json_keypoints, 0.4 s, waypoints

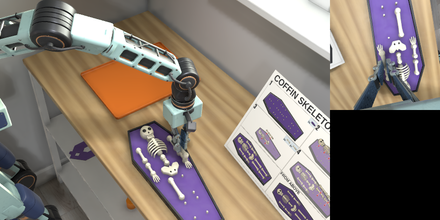R 496 -387 883, 0 1 -100, -100 10 0, 9. Base. Camera -65 -1081 1930, 41 57 -71, 81 -58 1
{"arm": {"points": [495.5, -388.3, 1002.6, 510.3, -388.2, 882.6, 481.1, -385.4, 882.6]}, "base": [0.0, 0.0, 0.000]}

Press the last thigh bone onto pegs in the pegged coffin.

{"arm": {"points": [457.5, -475.3, 988.5, 467.5, -476.6, 868.5, 447.6, -474.0, 868.5]}, "base": [0.0, 0.1, 0.000]}
